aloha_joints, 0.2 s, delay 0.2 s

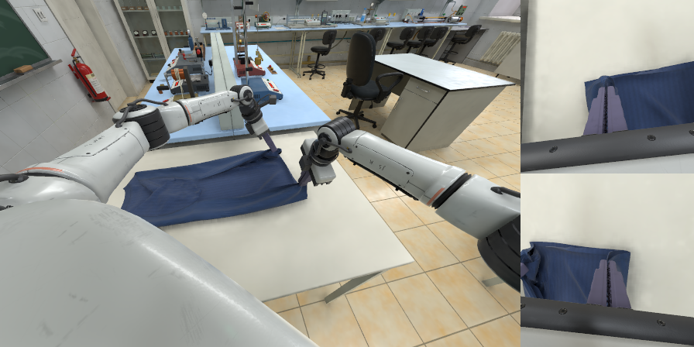R joints 83 -7 -92 56 -102 68 111, 561 130 878, 23 21 -95, -68 -66 -31, 3. L joints 76 42 -77 55 -84 64 -34, 669 308 883, 33 -32 -89, -67 -74 2, 3. Torso joints 366. Base. Head 32 46. Camera 138 43 1336, 59 37 -72, 53 -85 0
[1.319, 0.733, -1.345, 0.955, -1.473, 1.111, -0.596, 0.03, 1.442, -0.121, -1.603, 0.984, -1.784, 1.191, 1.943, 0.02, 0.366, 0.000, 0.000, 0.000, 0.558, 0.801]

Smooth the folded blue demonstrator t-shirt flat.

[1.288, 0.720, -1.328, 0.937, -1.428, 1.125, -0.636, 0.02, 1.414, -0.145, -1.611, 0.926, -1.807, 1.131, 1.919, 0.02, 0.366, 0.000, 0.000, 0.000, 0.557, 0.801]
